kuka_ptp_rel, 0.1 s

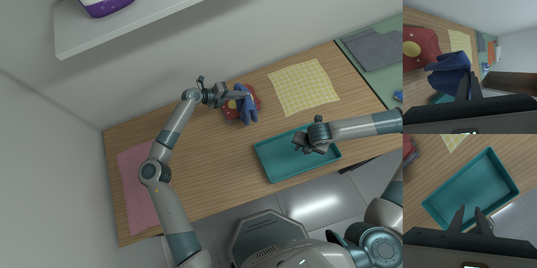R joints 99 60 -108 136 -99 79 -58, 445 -282 144, 9 0 -100, -71 -70 -6, 32. L joints 88 15 -85 63 132 -53 32, 740 -124 294, -1 -85 -52, -1 -52 85, 6. Torso joints 716. Base. Camera 222 55 1207, 41 6 -91, -30 -93 -20

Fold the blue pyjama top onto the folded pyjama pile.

R: PTP_REL {A1 0.08, A2 0.03, A3 0.03, A4 0.31, A5 -0.05, A6 0.10, A7 0.28}
L: PTP_REL {A1 0.09, A2 0.26, A3 -0.05, A4 0.57, A5 -0.09, A6 0.25, A7 0.25}
L: GRIP(6.4)
SET_base({forward 20.3, left -14.3, turn_left -0.01})
